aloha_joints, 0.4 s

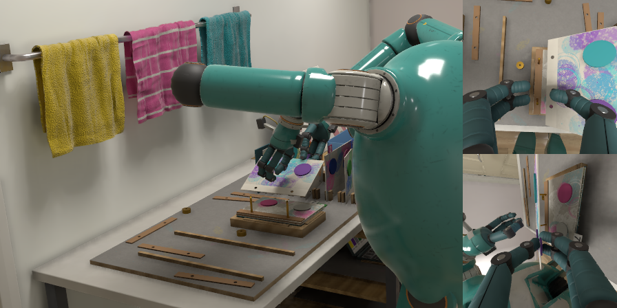R joints 98 60 -109 105 -4 37 -107, 385 -20 164, -22 83 -51, 14 -49 -86, 0, tips 0 -6 145, 12 7 146, -12 7 146. L joints 94 53 -84 136 -112 89 29, 366 122 151, 37 10 -92, 25 -97 -1, 27, tips 0 23 130, 12 -21 131, -12 -21 131. Torso joints 483. Base. Camera -787 1270 655, 72 -64 -26, -67 -73 -7
[1.644, 0.931, -1.459, 2.373, -1.956, 1.562, 0.504, 0.21, 0.000, 0.023, 0.130, 0.012, -0.021, 0.131, -0.012, -0.021, 0.131, 1.711, 1.052, -1.903, 1.834, -0.069, 0.642, -1.868, 0.00, 0.000, -0.006, 0.145, 0.012, 0.007, 0.146, -0.012, 0.007, 0.146, 0.483, 0.000, 0.000, 0.000]

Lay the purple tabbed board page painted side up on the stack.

[1.643, 0.932, -1.459, 2.373, -1.956, 1.562, 0.504, 0.21, 0.000, 0.023, 0.130, 0.012, -0.021, 0.131, -0.012, -0.021, 0.131, 1.701, 1.047, -1.893, 1.849, -0.067, 0.611, -1.871, 0.00, 0.000, 0.016, 0.132, 0.012, -0.011, 0.137, -0.012, -0.011, 0.137, 0.483, 0.000, 0.000, 0.000]
